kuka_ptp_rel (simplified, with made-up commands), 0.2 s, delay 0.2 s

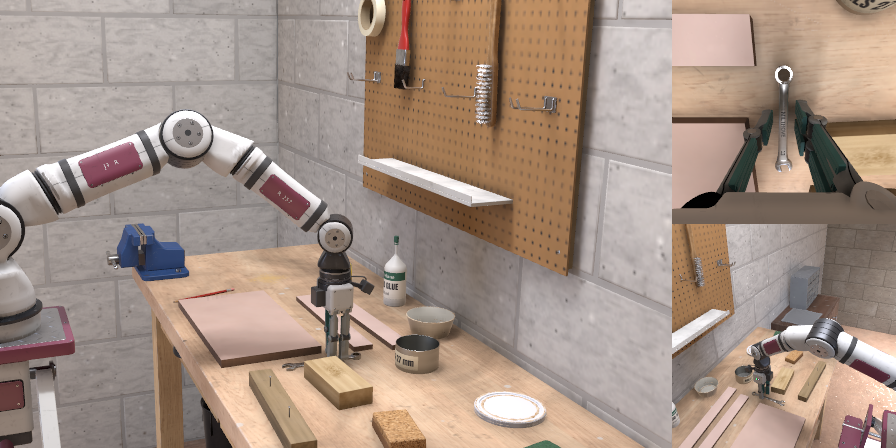R joints 84 64 -25 70 29 52 156, 108 -645 30, -1 0 -100, -100 0 1, 28. Torso joints 507. Camera -1398 -8 697, 89 -38 -24, -39 -92 1

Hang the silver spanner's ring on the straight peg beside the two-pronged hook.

PTP_REL {A1 0.03, A2 0.31, A3 0.07, A4 -0.02, A5 0.12, A6 -0.28, A7 -0.06}
